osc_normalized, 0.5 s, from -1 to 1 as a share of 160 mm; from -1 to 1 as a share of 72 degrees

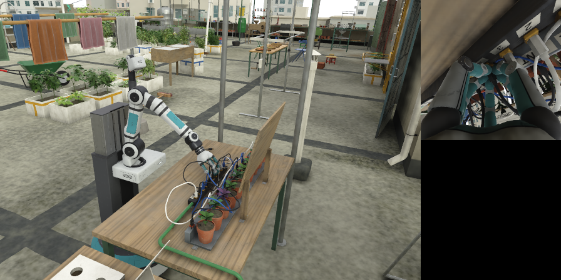R 605 60 53, 68 -8 -73, 73 -8 68, 11, tips 0 -12 141, 11 0 144, 9 10 142, -11 11 143, -12 -1 144. Base. Camera 1231 -1437 983, -37 84 -40, 91 42 3

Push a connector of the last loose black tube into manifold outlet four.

[-0.005, 0.001, 0.000, 0.000, 0.000, 0.000, 0.42, 0.000, -0.237, 0.120, 0.345, -0.127, 0.217, 0.180, 0.260, 0.196, -0.170, 0.232, 0.193, -0.315, -0.100, 0.214, -0.002, 0.000, 0.000]
